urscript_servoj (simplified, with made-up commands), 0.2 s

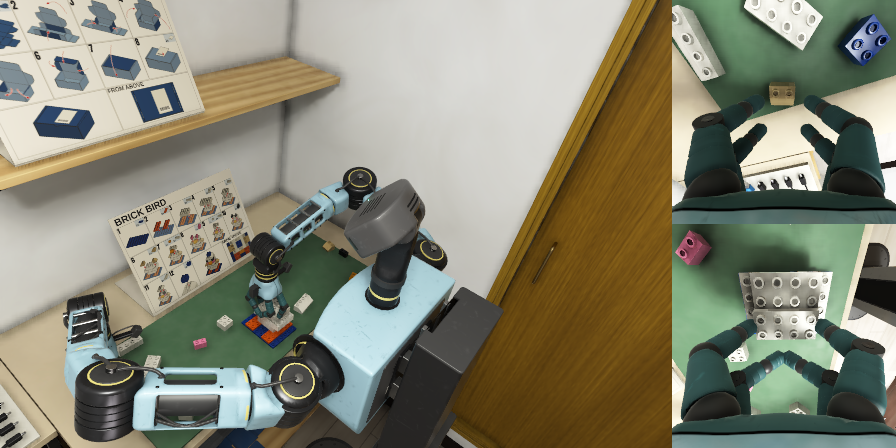R joints 104 22 -109 110 -82 73 85, 387 -28 90, -1 -1 -100, -100 1 1, 56, tips 18 -34 131, 19 39 131, -19 5 124, -19 -6 124. L joints 106 54 -124 84 102 -70 6, 523 350 59, 0 0 -100, -95 33 0, 40, tips 18 28 131, 19 -28 131, -19 -28 131, -19 28 131. Torso joints 658. Base. Camera -180 582 1027, 43 -68 -59, -78 -61 14
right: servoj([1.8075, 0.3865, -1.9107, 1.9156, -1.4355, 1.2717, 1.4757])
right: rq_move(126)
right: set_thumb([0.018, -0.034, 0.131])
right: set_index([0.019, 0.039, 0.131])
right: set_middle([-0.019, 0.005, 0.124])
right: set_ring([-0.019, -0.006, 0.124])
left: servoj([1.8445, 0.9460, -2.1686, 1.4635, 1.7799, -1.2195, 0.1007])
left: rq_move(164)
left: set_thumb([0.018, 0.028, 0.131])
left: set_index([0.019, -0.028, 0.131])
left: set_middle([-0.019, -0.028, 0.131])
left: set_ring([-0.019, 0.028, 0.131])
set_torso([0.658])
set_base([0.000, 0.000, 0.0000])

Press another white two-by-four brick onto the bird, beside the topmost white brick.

right: servoj([1.8001, 0.3857, -1.9176, 1.9142, -1.4456, 1.2640, 1.4767])
right: rq_move(160)
right: set_thumb([0.019, -0.003, 0.122])
right: set_index([0.019, -0.009, 0.114])
right: set_middle([-0.019, -0.007, 0.117])
right: set_ring([-0.019, 0.006, 0.117])
left: rq_move(163)
left: set_middle([-0.019, -0.027, 0.131])
left: set_ring([-0.019, 0.027, 0.130])
set_base([0.000, 0.000, -0.0003])
